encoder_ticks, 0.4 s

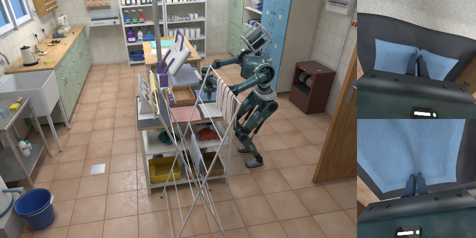R joints 60 40 -65 102 -112 99 147, 458 -184 16, 1 -1 -100, 100 -3 1, 8. L joints 71 14 -78 87 71 -95 -22, 461 8 16, 1 -1 -100, 100 -3 1, 6. Torso joints 323. Base. Camera 1034 2109 1134, -11 -84 -52, -99 15 -4
2734,2504,1314,3205,778,3180,3718,8,2853,2205,1157,3033,2854,968,1801,6,323,0,0,2048

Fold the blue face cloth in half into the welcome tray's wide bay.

2754,2509,1328,3227,796,3205,3731,8,2873,2212,1170,3061,2858,946,1818,0,323,0,0,2048
